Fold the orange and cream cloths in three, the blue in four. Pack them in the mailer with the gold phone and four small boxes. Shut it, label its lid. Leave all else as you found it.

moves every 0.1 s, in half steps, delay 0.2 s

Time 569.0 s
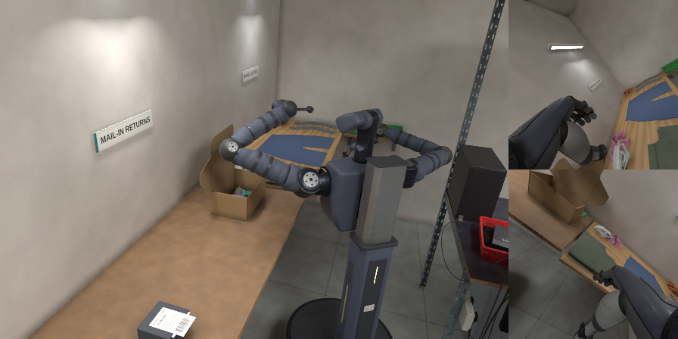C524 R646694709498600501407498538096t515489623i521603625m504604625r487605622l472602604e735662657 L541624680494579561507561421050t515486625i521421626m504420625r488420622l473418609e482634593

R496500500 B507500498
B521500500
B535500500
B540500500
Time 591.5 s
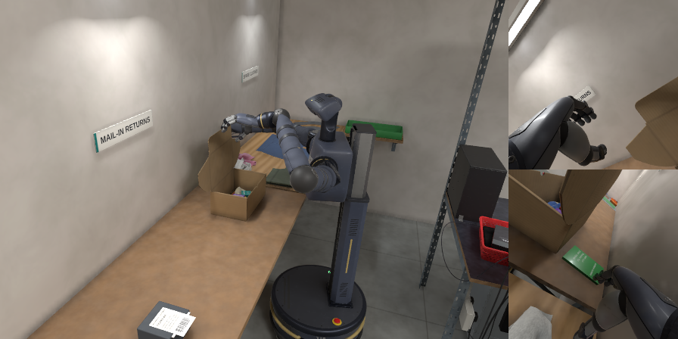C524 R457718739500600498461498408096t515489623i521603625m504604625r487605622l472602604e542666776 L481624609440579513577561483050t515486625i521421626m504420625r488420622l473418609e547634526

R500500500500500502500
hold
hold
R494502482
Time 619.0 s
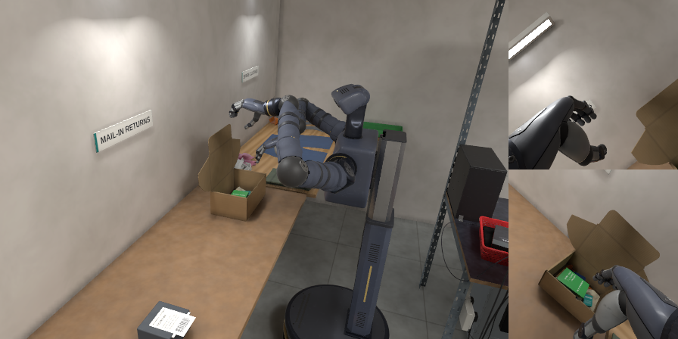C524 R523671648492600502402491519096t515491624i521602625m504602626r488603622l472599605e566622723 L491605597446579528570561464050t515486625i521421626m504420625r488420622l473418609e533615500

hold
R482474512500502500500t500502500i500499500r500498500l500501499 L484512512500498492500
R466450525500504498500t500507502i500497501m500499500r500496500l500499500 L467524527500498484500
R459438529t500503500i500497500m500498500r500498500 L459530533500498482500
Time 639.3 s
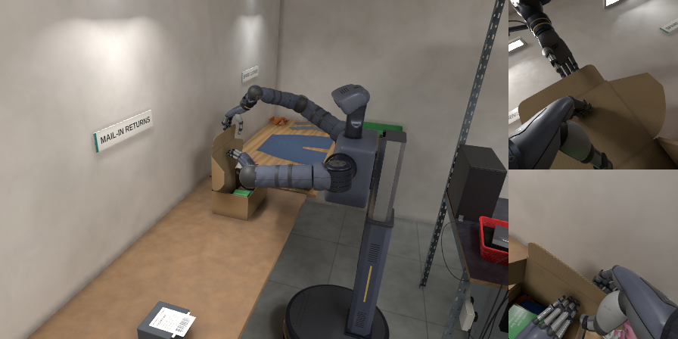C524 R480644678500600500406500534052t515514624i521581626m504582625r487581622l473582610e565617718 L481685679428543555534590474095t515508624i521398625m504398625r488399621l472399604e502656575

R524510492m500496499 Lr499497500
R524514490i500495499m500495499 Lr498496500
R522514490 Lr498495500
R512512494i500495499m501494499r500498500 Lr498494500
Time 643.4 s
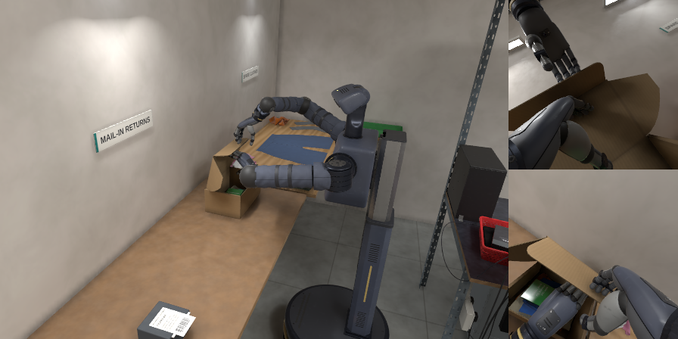C524 R493655672500600500406500535049t515514624i521578625m505577625r488580622l473582610e569621725 L481686679428543555535590474095t515508624i521398625m504398625r487395621l472399604e502656575

R504520500m500498500 L498500500
R504524500 L504508504496504496500r499498500
R502526500m500501501 L512518510494508492500
R498526500i500498500m500504501 L510530520492510490500e502498512
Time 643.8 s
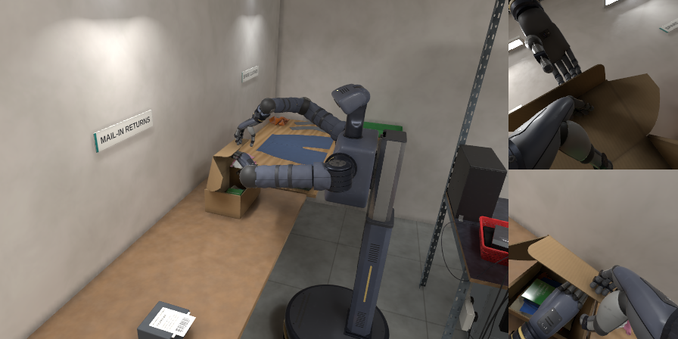C524 R494657672500600500406500534049t515514624i521581626m504575624r488580622l473582610e569622725 L481686679428544555535590474095t515508624i521398625m504398625r487394621l472399604e502656575

R498526502 L509538530490510490500r501503500
R498524502i500498500 L505534534492510492500r501504500
R496524502 L505528534494510492500
R494524502 L505518532494508494500
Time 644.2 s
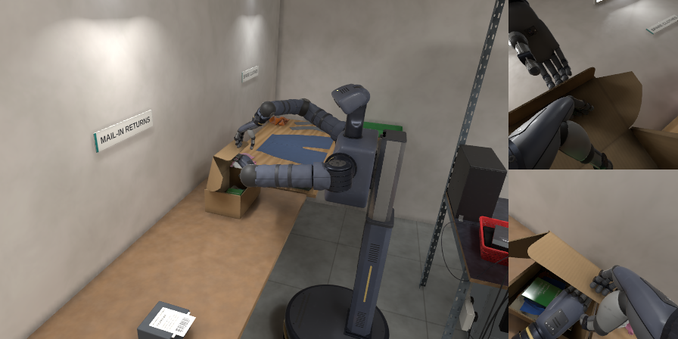C524 R494661672500600500406500535050t515514624i521580626m504579625r488580622l473582610e569624726 L484694685436552557539585465095t515508624i521398625m504398625r487396621l472399604e503657578

R494524502 L505512530496504496500e507498526
R494524504i500498500 L502506520498502498500e504498518
R492522504
R492518504
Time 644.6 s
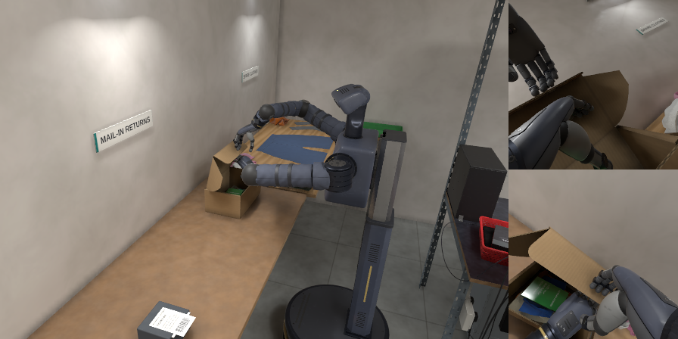C524 R493665673500600500406500534049t515514624i521578625m504579625r488580622l473582610e568626726 L485697691440556558540583461095t515508624i521398625m504398625r487397621l472399604e504657582

R492516502500502498500i500501500m500501500e498498498
R494514502i500502500
hold
Ri500503500
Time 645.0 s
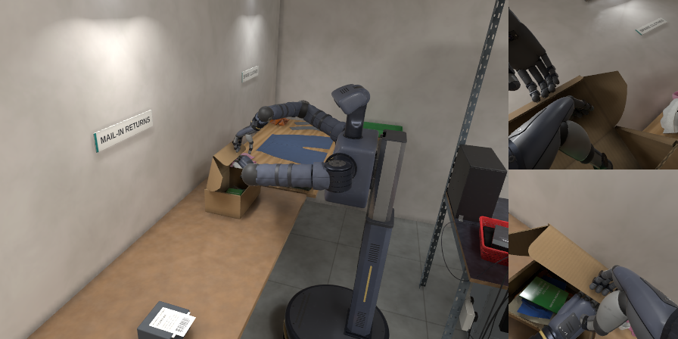C524 R492667673500600500406500535048t515514624i521577625m504578625r488580622l473582610e568626725 L485697691440556558540583461095t515508624i521398625m504398625r487397621l472399604e504657582

Rm500502501
hold
Ri500503500
Rm500502500
L498502498
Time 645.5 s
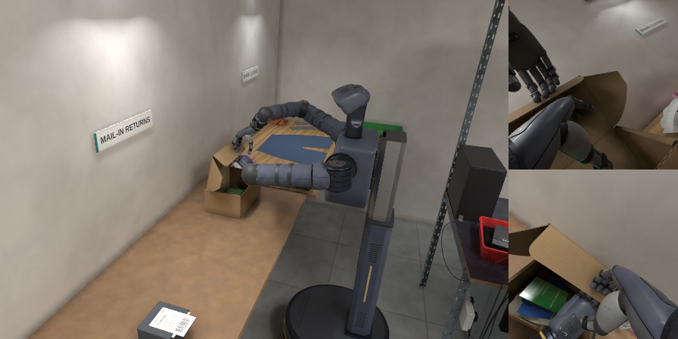C524 R492667673500600500406500535050t515514624i521579625m504579625r488580622l473582610e568626726 L485697691440556558540583461095t515508624i521398625m504398625r487397621l472399604e504657582

hold
hold
hold
R502480504498500500500 L500498504500498500500
R506454506m500500501 L502494506500496498500
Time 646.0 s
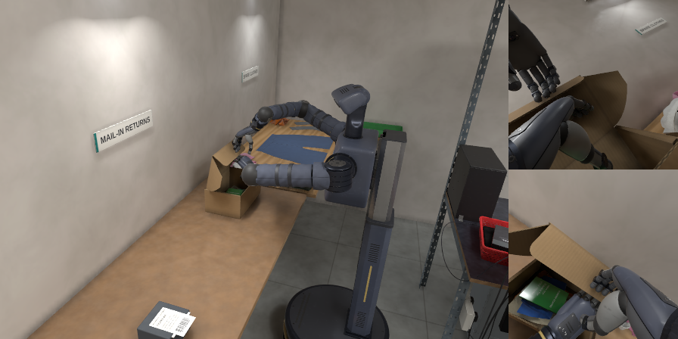C524 R491667673500600500406500535051t515514624i521580625m504580625r488580622l473582610e568626726 L485697691440556558540583461095t515508624i521398625m504398625r487397621l472399604e504657582

R508442508498500502500i499501501m500499500 L504492508500496498500
R510442508498498502500 L504492506502496500500
R508440508i500499500m500499500 L502494506502494500500
R508444514498500502500i501498500 L502494506500494500500
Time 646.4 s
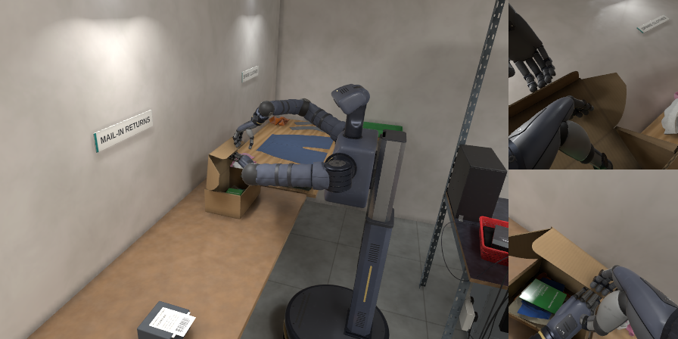C524 R493657674499600498406499535051t515514624i521581626m504580625r488580622l473582610e571622726 L485696692440556556542583462095t515508624i521398625m504398625r487397621l472399604e505657584

R509464542494498504500 L500494506500496500500
R510486574492498504500i500499500e551512541 L496494506500496500500
R510496592492498504500e559520545 L496496510500494500500
R508498594492496506500e561524543 L496496510500494500500
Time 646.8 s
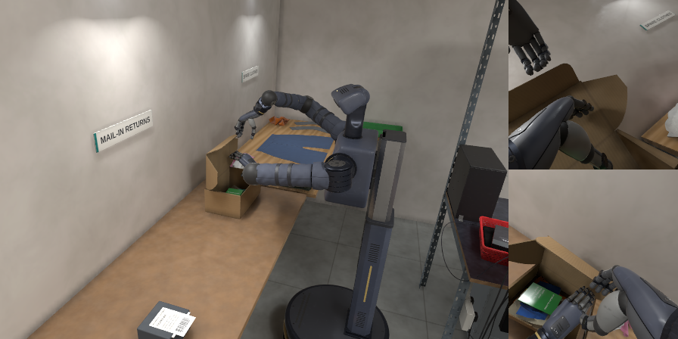C524 R495648680497600495406499534050t515514624i521579626m504579626r488580622l473582610e577622731 L485694692437556554543583464095t515508624i521398625m504398625r487397621l472399604e506658586

R508498590492496506500 L494496508500494500500
R508496588492498504500 L492496506500494500500
R508498588492498504500 L494496506500494500500
R506502586492496506500 L494496506500494500500
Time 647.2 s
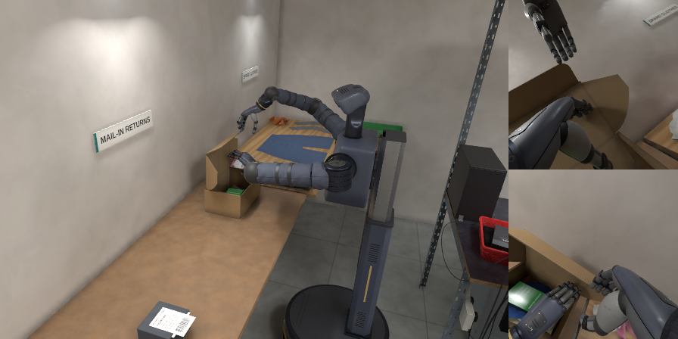C524 R496647700493599489405497532050t515514624i521579626m504579626r488580622l473582610e589627739 L484694695435556551545583466095t515508624i521398625m504398625r487397621l472399604e507658589

R488514574494496504500 L496498506500494500500
R467528559494498504500 L496498506500494502500
R455538549494500504500 L492498506500494500500
R455538549496500504500e488514498 L492498506500494500500
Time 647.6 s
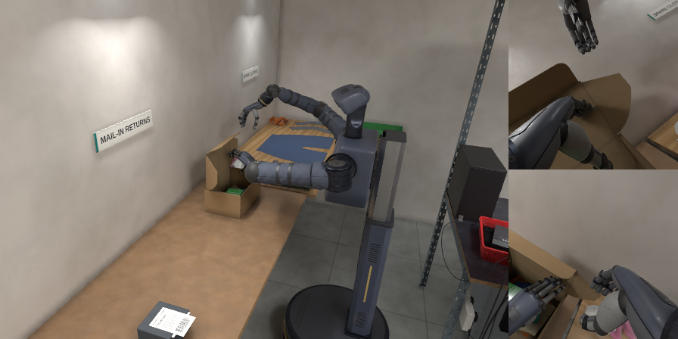C524 R495649718490598483405496530050t515514624i521579626m504579626r488580622l473582610e594633742 L483693696433556548546583468095t515508624i521398625m504398625r487397621l472399604e508659591

R457536551496500504500 L494498508500494500500e506516506
R461536547496500504500 L496498508500494500500e508526508
R475542527 Le506522504
R488544508 L496500500r500500501
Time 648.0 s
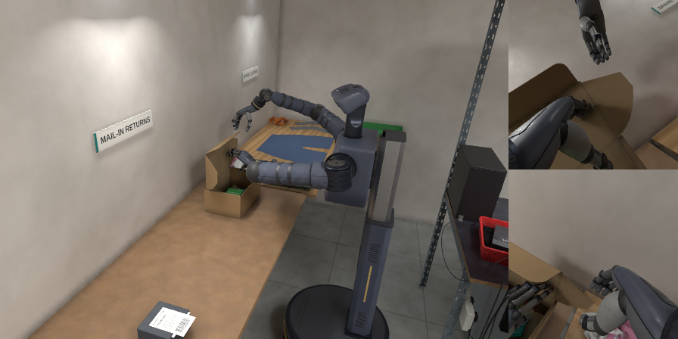C524 R485657728488597479405494529050t515514624i521579626m504579626r488580622l473582610e590636741 L481693697431556545547583470095t515508624i521398625m504398625r487397621l472399604e509662593

R498546500500500500500 L496500500e502516496
R500544498 Le502518494
R498546498 L498500500
R496546498 L496500500
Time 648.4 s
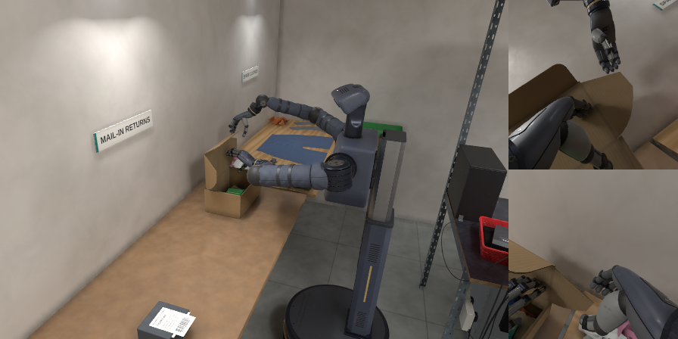C524 R483667730487597479405494529050t515514624i521579626m504579626r488580622l473582610e590640742 L480693698430556544548583470095t515508624i521398625m504398625r487398622l472399604e510665592

R496546498 L496500500
R498542498 L496500500r500500499
R500526498
R500508500
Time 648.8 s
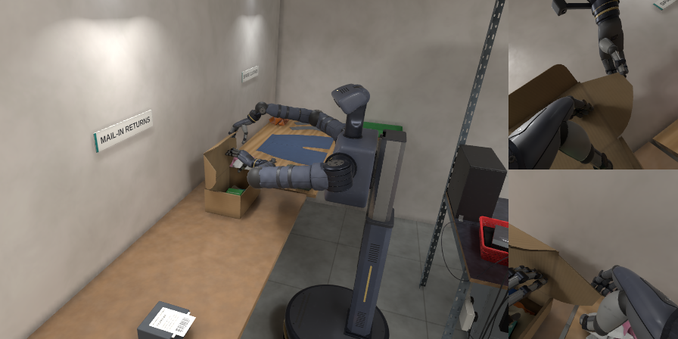C524 R482676730487597479405494529050t515514624i521579626m504579626r488580622l473582610e591643742 L480693698430556544548583470095t515508624i521398625m504398625r488398622l472399604e510665592

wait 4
L502498500
hold
hold
hold
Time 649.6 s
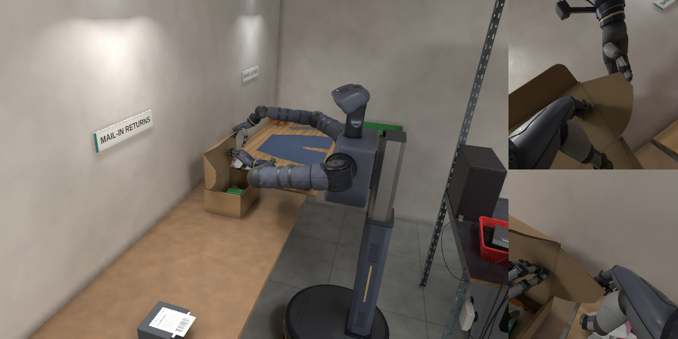C524 R482679730487597479405494529050t515514624i521579626m504579626r488580622l473582610e591645742 L480693698430556544548583470095t515508624i521398625m504398625r488398621l472399604e510665592

R512498496
R522496490500500502500 L500500498500500502500
R528498487
R528500487 L502502498
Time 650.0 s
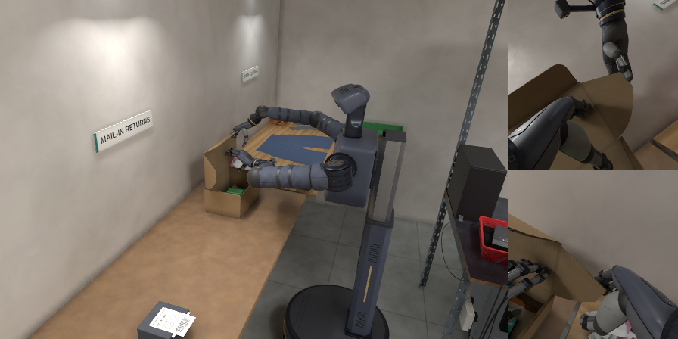C524 R484679729487597479405493529050t515514624i521579626m504579626r488580622l473582610e593645743 L480692698430556544547583470095t515508624i521398625m504398625r488398621l472399604e510665592

R526502487 L500504500
R524504486
R524504484 L498504500r500500501
R524504482 L498506500
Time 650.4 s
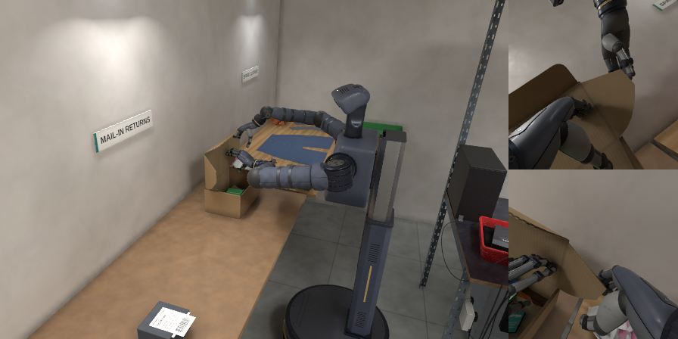C524 R489679727486597479405493529051t515514624i521581626m504579626r488580622l473582610e597645744 L480693698430555544547583470095t515508624i521398625m504398625r488398621l472399604e510665592

R522504480i501497500e516494504 Lr500500501e500502500
R518504478 L498504500
R516504478i501496500 L498504500
R514504478 L498504500
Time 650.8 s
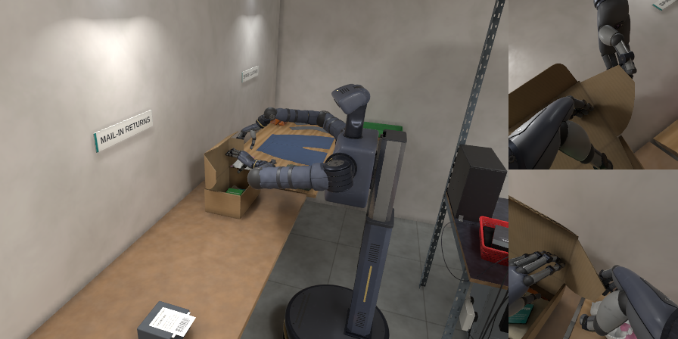C524 R494679722486597479405493529051t515514624i521581626m504579626r488580622l473582610e602644745 L480693698429555544547583470095t515508624i521398625m504398625r488397622l472399604e510666592

R510502486i500496500
R504502494i500496499 Lr499501500
hold
Lr499502500
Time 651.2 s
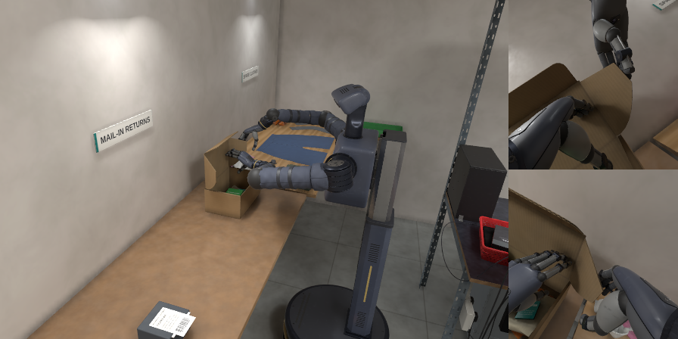C524 R497680720486597479405493529050t515514624i521580626m504579626r488580622l473582610e604644746 L480694698429555544547583470095t515508624i521398625m504398625r488397622l472399604e510666592

R500500498
R504500488i499497500
R510498478500500498500
R511498472
R509498470
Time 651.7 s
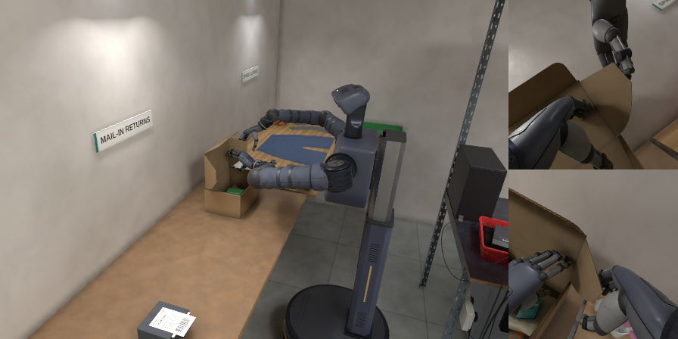C524 R497680719486597479405493529050t515514624i521579625m504579626r488580622l473582610e604645746 L480694698429555544547583470095t515508624i521398625m504398625r487398622l472399604e510666592

R507498470 Lr500499500
R505498470i501498501 L500500496500500498500t500499500i500501500r500501500
R504498476 L508490480498500494500t500495501i499503501m500501500l500501501
R502498484 L515478464494502490500t500491502i499505501m500502500r500502500l500502501
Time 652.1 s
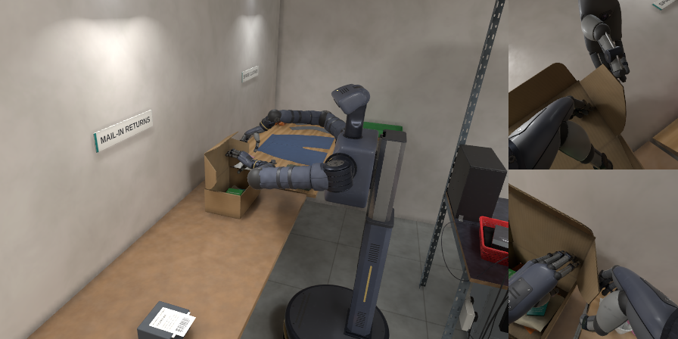C524 R499680713487597479405494530050t515514624i520579625m504579626r488580622l473582610e603644746 L480694698430555544547583470095t515508624i521398625m504398625r487399622l472399604e510666592

R500498488i501500500 L519470456492502490500t500489502i500506501m500504500
R500498488 L521470454494502490500t500495501i500503500m500502500r500502500l500502501
R500500490 L521470450492502488500t499506499i500497499m500499500e479468454
R500500490i501501500 L519466446492500486500t500503499i500498500m500501500r500503500l500501500e479462450
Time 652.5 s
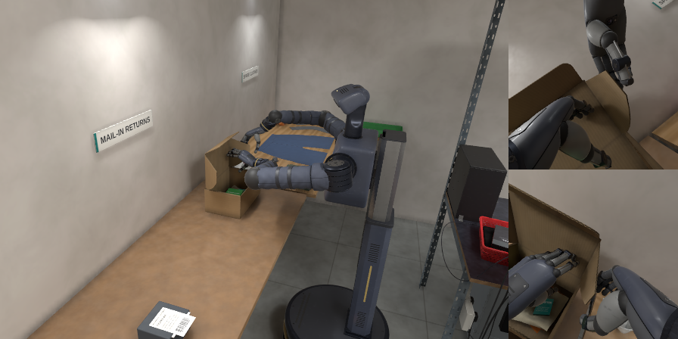C524 R500680709487597479405494530049t515514624i521577626m504579626r488580622l473582610e602644745 L483690692433561543551579467084t516500626i521403626m504400625r487400622l472402606e507663586

R500498490 L521464442492500484500t500504498i500500499m500503500e483468450
R500498490 L521466442490500484500t500500499i500503500m500505500r500504500l500501500e487470454
R498498490i500502499 L521464442490500486500t500499499i500502499e489466456
R498500492 L519466444490500486500i500499500m500501500r500503500l499499500e491468456
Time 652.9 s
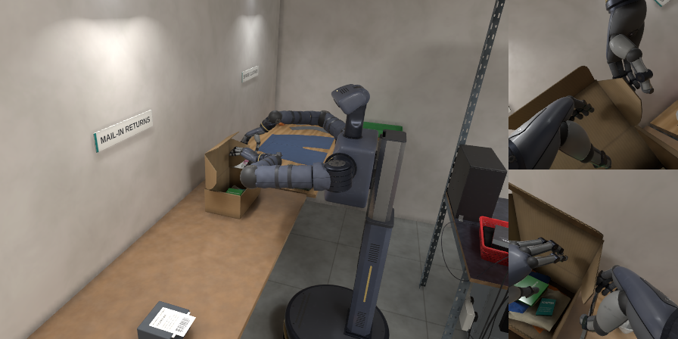C524 R499679707487597479405494530049t515514624i521578626m504579626r488580622l473582610e601644745 L488683678441571539559571462084t515502625i521404626m504403625r488403622l473406607e502655573

R500500494 L511468440492498484500t500493501i500502500m500502500r500502500e493472450
R500498494 L503470436494498482500t500498500m500500499r500503500l499499500e495476440
R498498492 L499474432494498482500t500497500m500501500e497472434
R498500492 L499474432494496482500t500500499i500502500m500503500r500503500l500502501
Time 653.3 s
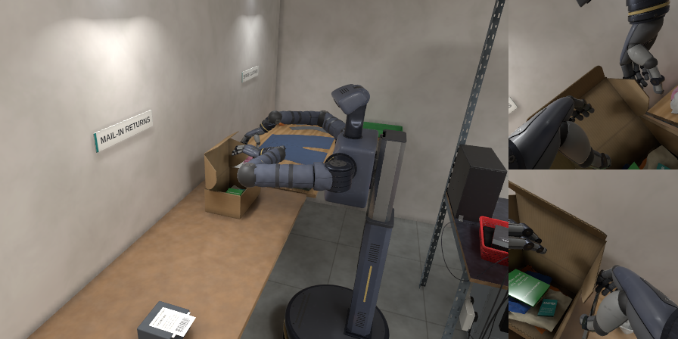C524 R499680706487597479405494529050t515514624i521579625m504579626r488580622l473582610e601644745 L492677667448578534566562458081t515500625i521404626m504405625r488406622l473407608e501650565

R500500494 L499474432494496482500t500497500i500504500m500505501
R500498496i501501501 L499472434494496480500t500496500m500505500r500504500l500503501
R500498494 L499474434494498480500i500504500m500504500r500503500
R498498494 L495474434496498482500t500496500i500504500m500504500r500504500l500503501e515474434
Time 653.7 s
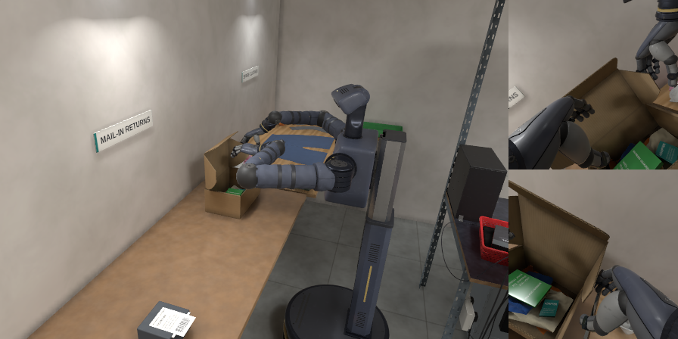C524 R499679705487597479405494529050t515514624i521579625m504579626r488580622l473582610e600644745 L492671652458586530574551457075t515497624i521408626m504408625r488409622l472408608e501645551

R498500494 L481476436498496482500i500504500
L467480441498496480500i501500500m500501500r500503500l500503500
L459484443500496478500t500493500i500502500m500502500
R500500498 L457484445500496478500t499500500i500499500m500501500r500503500l500503500
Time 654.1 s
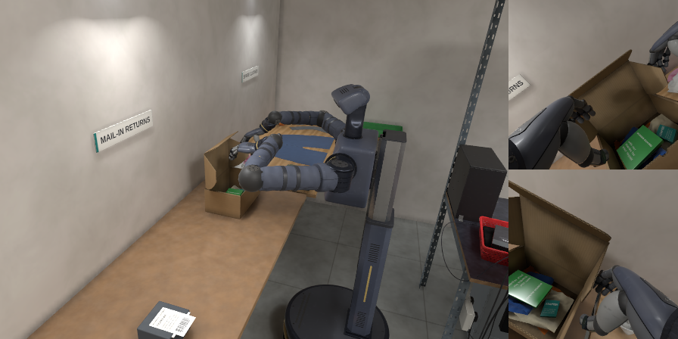C524 R499679703487597479405494529050t515514624i521580626m504579626r488580622l473582610e599644745 L490666636472593526583537457064t515492625i521413626m504414626r488414622l472411609e505640533

L459484443500496480500t500497500i500503500m500502500
R500500498 L459484443500494480500t500499500m500503500r500503500l500503500
L459484443500494480500t500497500i500504500m500505500e523488456
R498500498i500499500 L457486447500496482500t500497500i500504500r500502500l500502500e519490468
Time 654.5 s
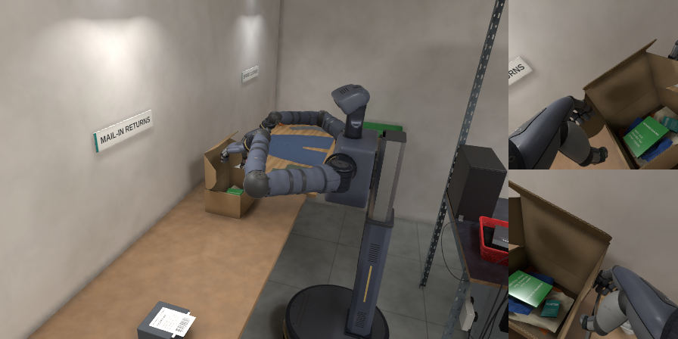C524 R499679703487597479405494529050t515514624i521580626m504579626r488580622l473582610e599644745 L481662624486596525589523460060t515490625i521414626m504415626r488417622l472415609e509640522

L453498467500496484500t500500499i500500499m500501500
R500500498 L448514487500498488500t500495500i500502500m500501500r500502500l500501500
L444522499500498490500t500499500i500503500m500502500l500501500
L448522501500496492500t500497500i500503500
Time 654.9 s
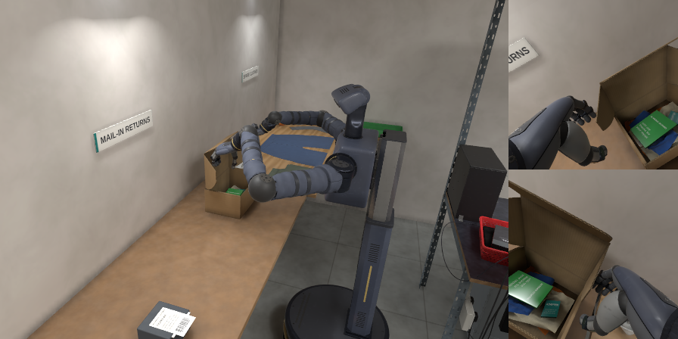C524 R499679703487597479405494529050t515514624i521579626m504579626r488580622l473582610e599644745 L472661615499597524592511463054t515487624i521417625m504419626r488419622l472417609e511639518

L468530503502498494500t500501500i500502500
L488540504
Ri500501499 L498544506
L498544506
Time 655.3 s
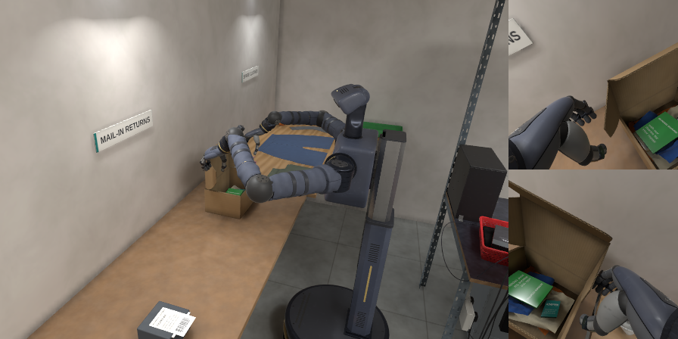C524 R499679703487597479405494529050t515514624i521579626m504579626r488580622l473582610e599644745 L463667616504597525593505464050t515485624i521420625m504421626r488420622l472418609e510643520

L498544506
L498542506e498510504
L500526504
hold
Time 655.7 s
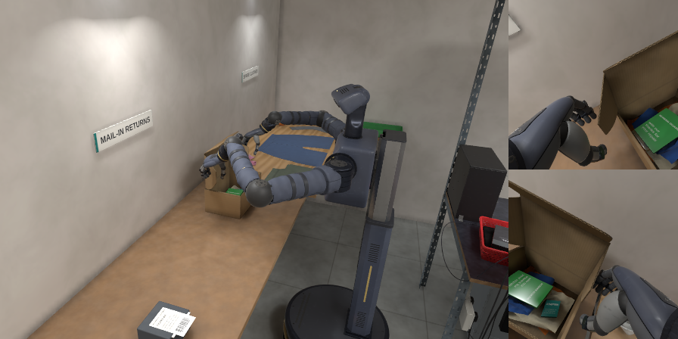C524 R499679703487597479405494529050t515514624i521579625m504579626r488580622l473582610e599644745 L463677617504597525593506464050t515486624i521421625m504421626r488420622l472418609e510646520

Ri501500501
L500500500
L502500500
L508500504
R500498498500500502500 L514498510500500502500
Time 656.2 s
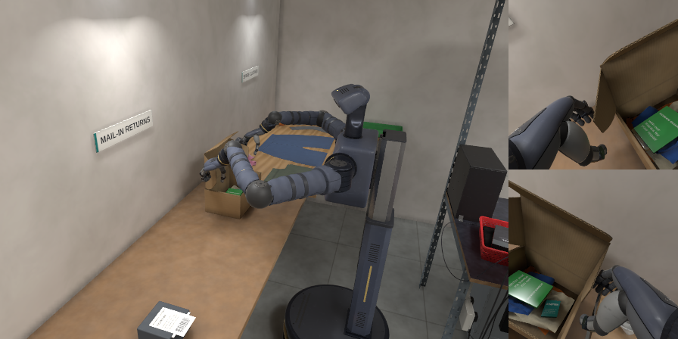C524 R499679703487597479405494529050t515514624i521579625m504579626r488580622l473582610e599644745 L463679618504597525593506464050t515486624i521421625m504421626r488420622l472418609e510646520

L518498512
R502498498i500501500 L520498514
L522498518
L524498522
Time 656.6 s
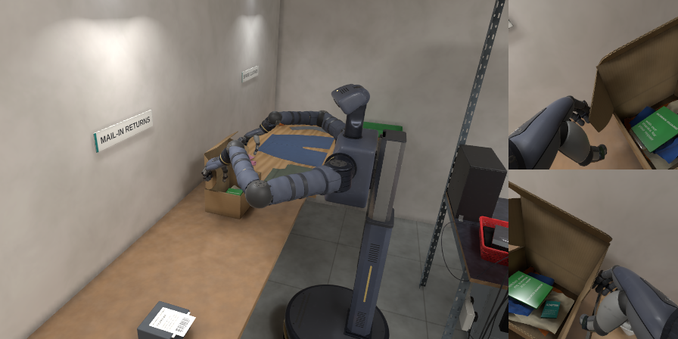C524 R499679703486597479405493530050t515514624i521579626m504579626r488580622l473582610e600644745 L466679620503597525593507464050t515486624i521420625m504421626r488420622l472418609e509646521

R500500496 L524500524
R498500494 L523500526
R498500490 L521500528
R496500488 L517500530
